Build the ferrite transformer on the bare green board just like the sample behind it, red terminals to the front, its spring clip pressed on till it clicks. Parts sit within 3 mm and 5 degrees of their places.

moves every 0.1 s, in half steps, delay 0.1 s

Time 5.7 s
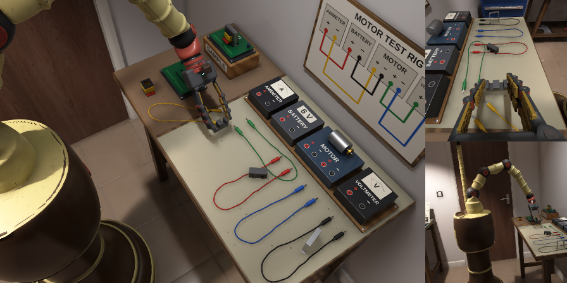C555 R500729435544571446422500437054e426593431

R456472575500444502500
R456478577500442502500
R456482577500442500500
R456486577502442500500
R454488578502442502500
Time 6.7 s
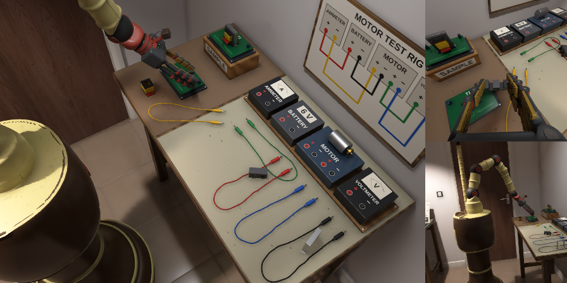C555 R477723476570571507511499401054e403581429

R456510575502444500500
R465516560502450502500
R475518544502462502500
R488520520502478500500
R495516505
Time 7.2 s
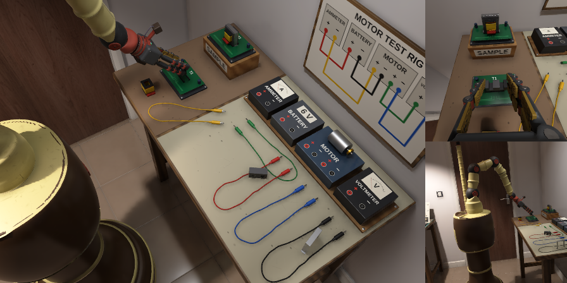C555 R468728492560572535550499414054e400585427

R500510498
R500506498
hold
hold
hold
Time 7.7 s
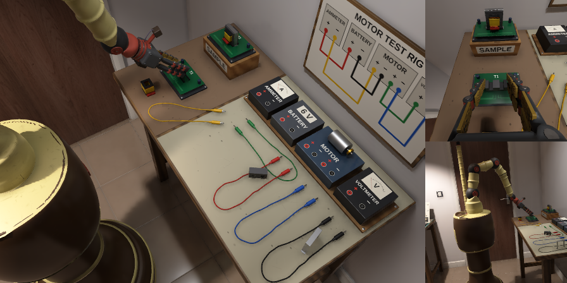C555 R468731493560571536552499414054e401588427

hold
R501496496
hold
R503496496
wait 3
R504508501502500498500
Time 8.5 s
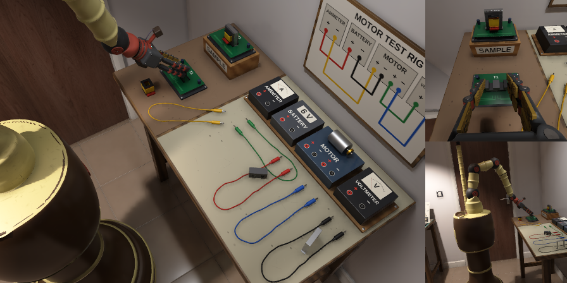C555 R468731492560571536552499414054e401588427

R509520504e514526521
R508520502e514524521
R504510499e507514514
R499502496500500498500e503508507
Re501506504
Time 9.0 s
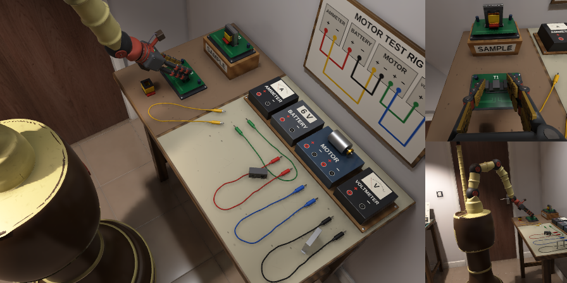C555 R470735493561571536552500414054e403591430

hold
hold
hold
R500496498
hold
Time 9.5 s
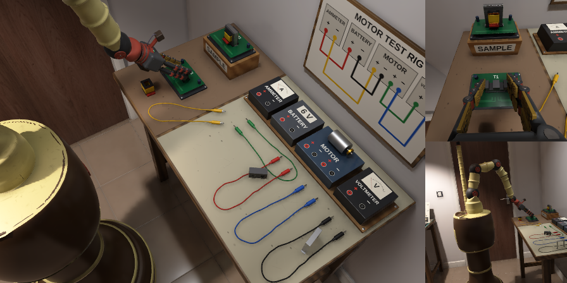C555 R469735493561570536552499414054e402592430

R498496500
hold
hold
R501496496
hold
hold
